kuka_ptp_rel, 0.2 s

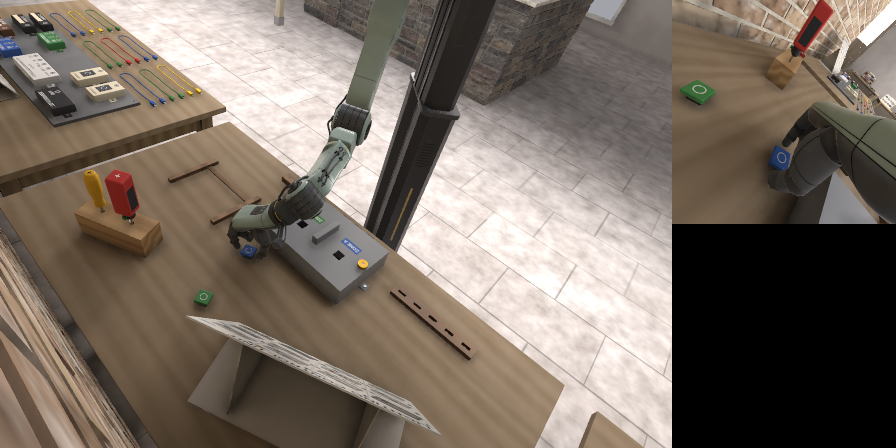R joints -70 28 67 -39 -96 89, 400 497 26, 2 -2 -100, 92 -39 3, 30, tips 20 23 149, 19 91 151, 8 52 90, -13 48 79. Torso joints 731. Base. Camera 317 1163 835, -13 -69 -71, -99 2 17

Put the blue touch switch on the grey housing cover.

PTP_REL {A1 0.00, A2 -0.14, A3 0.14, A4 0.00, A5 0.01, A6 0.00}
GRIP(21.2)
SET_thumb({thumb_x -0.2, thumb_y 4.5, thumb_z 0.0})
SET_index({index_x 0.1, index_y -5.9, index_z 0.0})
